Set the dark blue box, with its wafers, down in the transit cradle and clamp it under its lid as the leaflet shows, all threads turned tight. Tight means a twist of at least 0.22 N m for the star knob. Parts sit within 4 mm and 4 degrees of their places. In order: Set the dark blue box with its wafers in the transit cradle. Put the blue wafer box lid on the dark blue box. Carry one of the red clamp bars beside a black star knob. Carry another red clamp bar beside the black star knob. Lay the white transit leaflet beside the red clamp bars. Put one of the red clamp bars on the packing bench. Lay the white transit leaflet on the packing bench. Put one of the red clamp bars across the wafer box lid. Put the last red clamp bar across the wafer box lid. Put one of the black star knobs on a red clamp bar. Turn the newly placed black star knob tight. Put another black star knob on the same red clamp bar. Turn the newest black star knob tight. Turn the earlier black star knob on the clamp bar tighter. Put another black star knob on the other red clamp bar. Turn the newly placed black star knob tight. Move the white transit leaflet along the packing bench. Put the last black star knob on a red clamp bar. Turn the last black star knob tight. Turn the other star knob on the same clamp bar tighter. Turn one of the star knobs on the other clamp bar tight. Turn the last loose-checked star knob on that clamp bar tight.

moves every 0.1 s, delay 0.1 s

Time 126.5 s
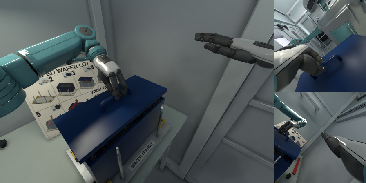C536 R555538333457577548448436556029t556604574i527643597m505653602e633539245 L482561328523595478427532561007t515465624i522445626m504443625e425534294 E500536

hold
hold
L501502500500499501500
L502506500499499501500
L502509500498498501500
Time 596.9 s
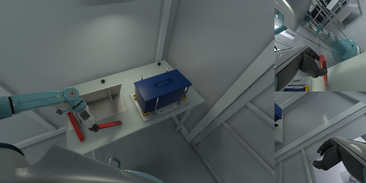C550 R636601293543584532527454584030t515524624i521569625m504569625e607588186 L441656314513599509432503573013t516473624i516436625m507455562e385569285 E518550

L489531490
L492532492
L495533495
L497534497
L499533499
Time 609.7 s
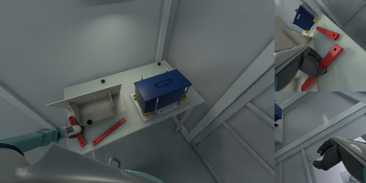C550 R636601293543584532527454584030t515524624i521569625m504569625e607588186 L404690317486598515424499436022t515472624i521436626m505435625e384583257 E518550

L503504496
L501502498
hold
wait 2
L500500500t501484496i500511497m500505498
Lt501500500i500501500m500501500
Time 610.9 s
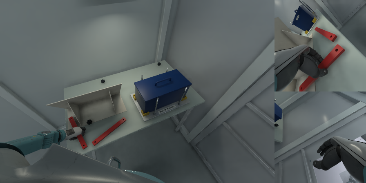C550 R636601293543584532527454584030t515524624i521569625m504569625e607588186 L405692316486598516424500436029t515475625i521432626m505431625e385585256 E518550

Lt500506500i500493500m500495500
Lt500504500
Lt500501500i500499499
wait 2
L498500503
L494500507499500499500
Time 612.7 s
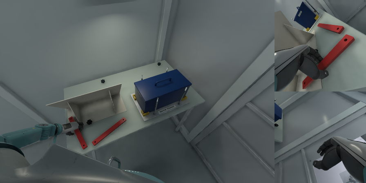C550 R636601293543584532527454584030t515524624i521569625m504569625e607588186 L398692323489599513423500436040t515481625i521426625m505426626e387585264 E518550

Lt500494500i500504500m500505500
Li500504500m500505500
Lt500495500i500504500m499505500
Lt500495500i500504500m499505500
Li500504500m500501500
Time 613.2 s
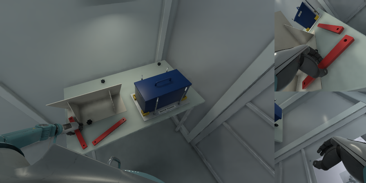C550 R636601293543584532527454584030t515524624i521569625m504569625e607588186 L399692323489599513423500436027t516474625i521431625m504432626e387585264 E518550

L500500500t500495500i500504500
Lt500497499i500501500m500503499
Lt500491497i500505498m500506498
Lt501485495i499509497m500508497
Lt501483495i499510497
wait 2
L501494499
L502488498
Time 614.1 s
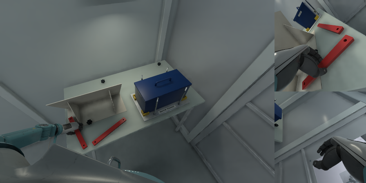C550 R636601293543584532527454584030t515524624i521569625m504569625e607588186 L399691323489599513423500436023t515471624i521433625m504433625e387585263 E518550

L504483494
L509481489
L516482483
L521485478
L525486472
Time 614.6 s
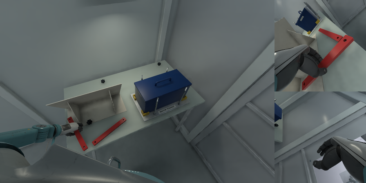C550 R636601293543584532527454584030t515524624i521569625m504569625e607588186 L405683316489598513423500436023t515471624i521433625m504433625e379575258 E518550

L528484469
L535481471
L542479477500501500500
L547477486500502499500
L549476493500503499500
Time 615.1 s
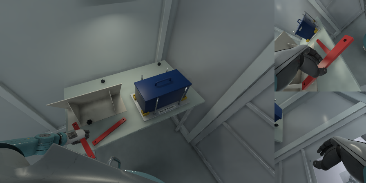C550 R636601293543584532527454584030t515524624i521569625m504569625e607588186 L425673303489598513422500437023t515471624i521433625m504433625e375570254 E518550

L549474501500503500500
L549474507499503500500
L547474513499503499500
L546475518499503499500
L543476523500503499500
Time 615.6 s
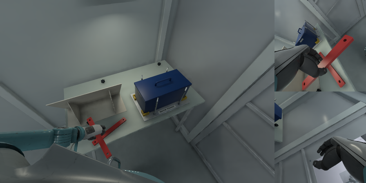C550 R636601293543584532527454584030t515524624i521569625m504569625e607588186 L447661307490599513419500441023t515471624i521433625m504433625e377570263 E518550

L540477526500503499500
L537478527500503499500
L534480526500503499500
L528484523
L522487520500502500500
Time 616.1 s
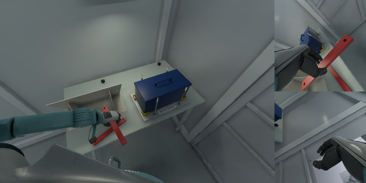C550 R636601293543584532527454584030t515524624i521569625m504569625e607588186 L467650320491599513417500445023t515471624i521433625m504433625e386578275 E518550

L519489519
L519489519500501499500
L519489519500501499500
L517489517500501500500
L511493511500501500500
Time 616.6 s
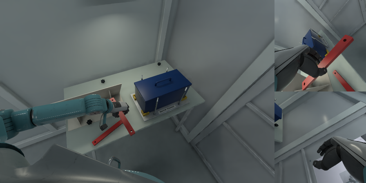C550 R636601293543584532527454584030t515524624i521569625m504569625e607588186 L477644331492599513415500447023t515471624i521433625m504433625e394582283 E518550

L504497504
hold
hold
B503497500
L500499500 B511489499
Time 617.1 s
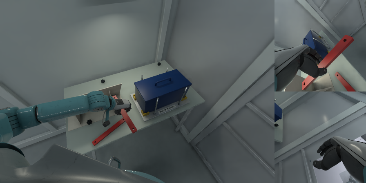C550 R636601293543584532527454584030t515524624i521569625m504569625e607588186 L479643333492599513415500448023t515471624i521433625m504433625e397583286 E518550

B518481499
B519480499
B512487499
hold
hold
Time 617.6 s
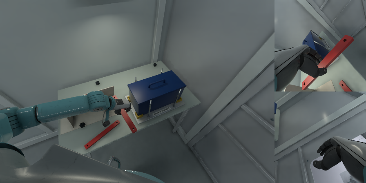C550 R636601293543585532528454584030t515524624i521569625m504569625e606588186 L479643332492599513415500447023t515471624i521433625m504433625e396583285 E518550

hold
hold
hold
hold
hold
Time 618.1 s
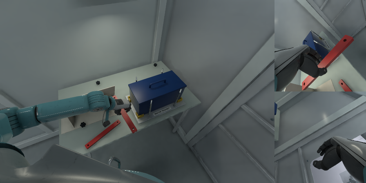C550 R636601293543584532527454584030t515524624i521569625m504569625e607588186 L479643332492599513415500447023t515471624i521433625m504433625e396583285 E518550

hold
hold
L507496508
L513492515500501500500
L517490519500502500500
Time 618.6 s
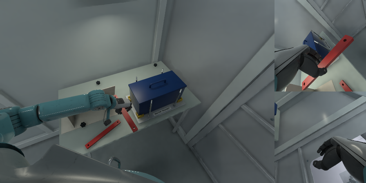C550 R636601293543584532527454584030t515524624i521569625m504569625e607588186 L481642335492599513415500448023t515471624i521433625m504433625e398583287 E518550

L517491519
L517491519500501500500
L517490520500501500500
L519489524500502500500
L523488529500502500500
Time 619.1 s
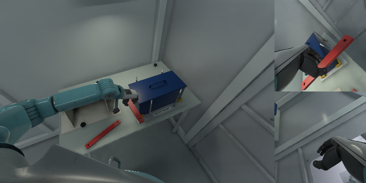C550 R636601293543584532527454584030t515524624i521569625m504569625e607588186 L491637347492599513413500450023t515471624i521433625m504433625e409584296 E518550

L525488534500503499500
L526488537500503499500
L526489539500503500500
L524491538500503500500
L520495535
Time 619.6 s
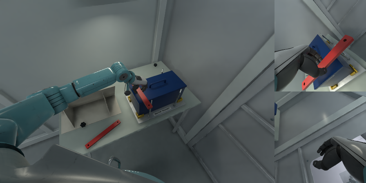C550 R636601293543584532527454584030t515524624i521569625m504569625e607588186 L503632364493599512411499455023t515471624i521433625m504433625e424582306 E518550

L516499531500502499500
L510503524
L505507518501501500500
L501510512
L499511508
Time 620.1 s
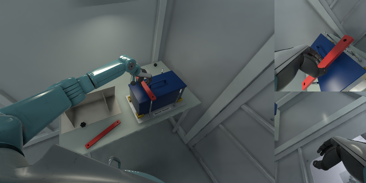C550 R636601293543584532527454584030t515524624i521569625m504569625e607588186 L508634378494599512410499457023t515471624i521433625m504433625e439578312 E518550

L499507504
hold
hold
hold
hold
L500502499500501500500
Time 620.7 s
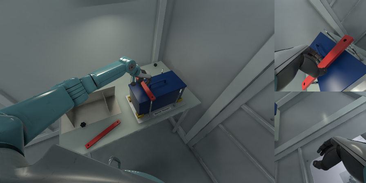C550 R636601293543584532527454584030t515524624i521569625m504569625e607588186 L508637379494599513410500457023t515471624i521433625m504433625e442578312 E518550

L501504498499501501500
L501504497499501501500
L501503498
L500502499500501500500
hold
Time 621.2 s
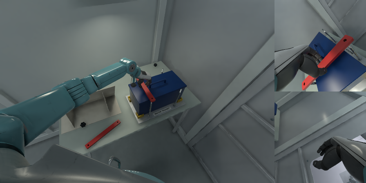C550 R636601293543584532527454584030t515524624i521569625m504569625e607588186 L509639378493599512409499459023t515471624i521433625m504433625e443578312 E518550

hold
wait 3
L500501500
L500503500
L500505499
L500507499t500484495i501509498m500506499
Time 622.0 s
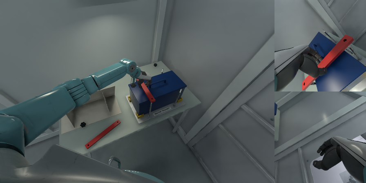C550 R636601293543584532527454584030t515524624i521569625m504569625e607588186 L509640378493599512409499459023t515471624i521433625m504433625e444579311 E518550

L500508500
L501507500
L501507500
L500507500
L500505500
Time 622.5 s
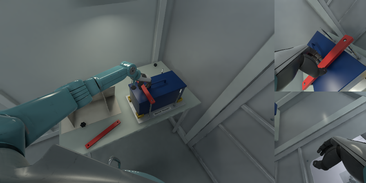C550 R636601293543584532527454584030t515524624i521569625m504569625e607588186 L509644378493599512409499459023t515471624i522433625m504433626e445579311 E518550

L500502500
hold
L500500500
hold
L500501500t500488497i499507498m500505498
Lt500496499i500502499m500502499
Lt500501500i500499500m500499500
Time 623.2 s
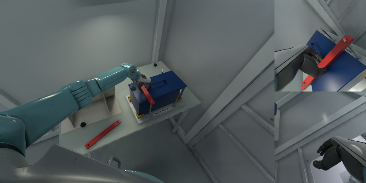C550 R636601293543584532527454584030t515524624i521569625m504569625e607588186 L509645378493599512409499459023t515471624i522433625m504433626e446580311 E518550

Lt500501500i500498500m500498500
Lt500501500i500498500m500498500
Lt500502500i500497500m500497500
Lt500505500i500496500m500495500
Lm500496500
Li499499500m500498499
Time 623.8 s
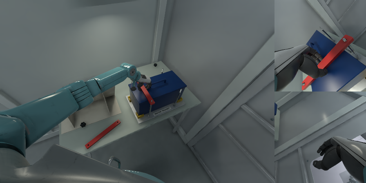C550 R636601293543584532527454584030t515524624i521569625m504569625e607588186 L509645378493599512409499459033t515476624i522428625m504428626e446580310 E518550

hold
L500499500t500503500i500498500m501497499
L500494500t500503500m501496500
L501488500t500503500i500498500
L501482500
L500479499
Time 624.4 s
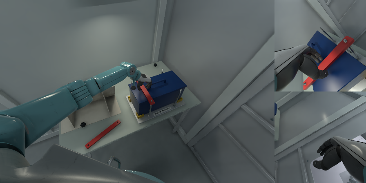C550 R636601293543584532527454584030t515524624i521569625m504569625e607588186 L509642378493599512409499459041t515481624i521426625m504425625e444579311 E518550

L500480499m500501500
L500484499
L500491499
hold
hold
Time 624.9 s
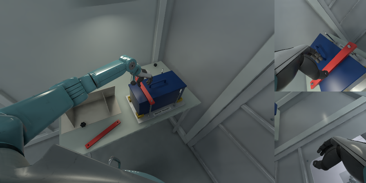C550 R636601293543584532527454584030t515524624i521569625m504569625e607588186 L509634378493599512409499459041t515481624i521426625m504425625e441577312 E518550

hold
L500491497500498500500
L500483494500496500500e488496502
L497485491500491499500
L495493489500487498500
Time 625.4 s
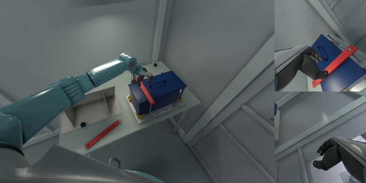C550 R636601293543584532527454584030t515524624i521569625m504569625e607588186 L508629376493599512412499453041t515481624i521426625m504425625e437577312 E518550

L492500488499484499500
L491502488499483499500
L489505487500483499500
L486508485500482498500
L485510484500481498500
